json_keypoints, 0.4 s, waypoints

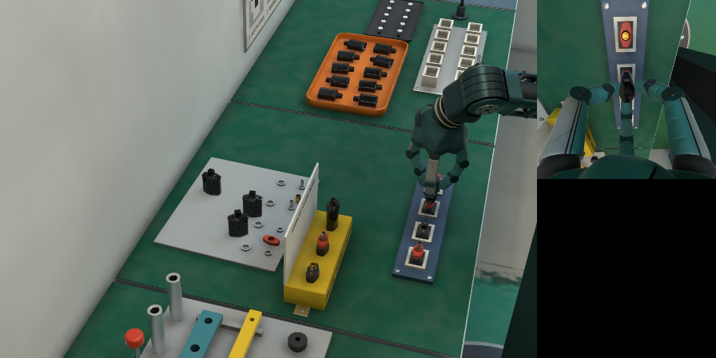R 165 134 74, 0 -1 -100, -96 -27 0, 21, tips 0 -18 152, 17 10 152, -16 9 152. Base. Camera -737 895 979, 71 -34 -62, -43 -90 0
{"arm": {"points": [165.1, 135.3, 194.5, 184.6, 139.2, 74.4, 145.3, 128.1, 74.6], "thumb": [0.0, -18.2, 152.2], "index": [17.2, 9.9, 151.7], "middle": [-15.8, 9.1, 151.7]}, "base": [0.0, 0.0, 0.000]}

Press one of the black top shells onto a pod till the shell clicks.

{"arm": {"points": [162.1, 136.2, 188.1, 177.6, 137.4, 68.4, 152.1, 130.5, 67.9], "thumb": [0.0, -9.7, 148.6], "index": [7.2, 1.9, 146.7], "middle": [-8.0, 4.2, 147.5]}, "base": [0.1, 0.0, 0.001]}
